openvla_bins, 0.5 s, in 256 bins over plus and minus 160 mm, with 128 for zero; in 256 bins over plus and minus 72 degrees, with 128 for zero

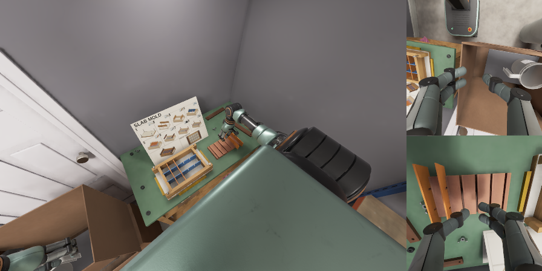R 144 14 906, -8 64 77, -81 41 -42, 15, tips 0 -17 146, 12 15 147, -12 15 147. L -420 365 407, 10 53 84, -76 59 -28, 28, tips 0 23 145, 12 -22 146, -12 -22 146. Base. Camera 1687, 0 -60 -80

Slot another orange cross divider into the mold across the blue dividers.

191 102 153 128 129 128 31 128 128 128 128 128 128 128 128 128 128 128 128 128 128 128 56 128 128 128 128 128 128 128 128 128 128 128 128
